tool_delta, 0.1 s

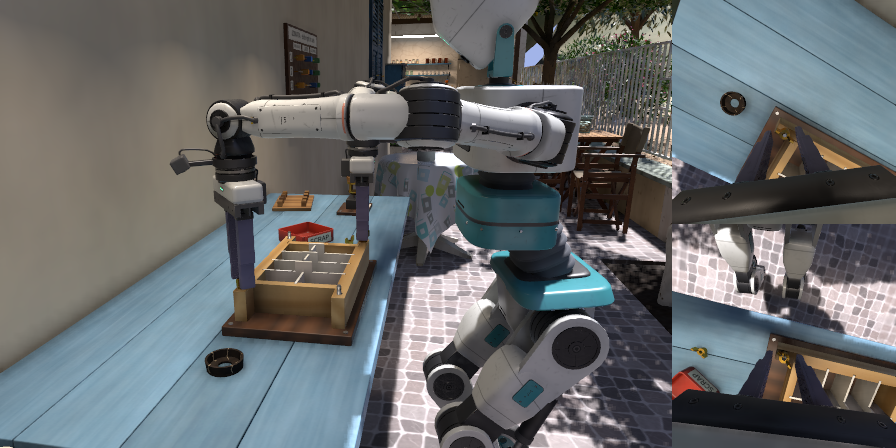R 54 307 1055, 0 100 0, -9 0 -100, 42. L -161 308 799, 0 100 0, -45 0 89, 42. Base. Camera 403, 0 26 96, 100 1 0

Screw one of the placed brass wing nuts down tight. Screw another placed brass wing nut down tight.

R500500507500500500460 L500501507500500500460 B500500500
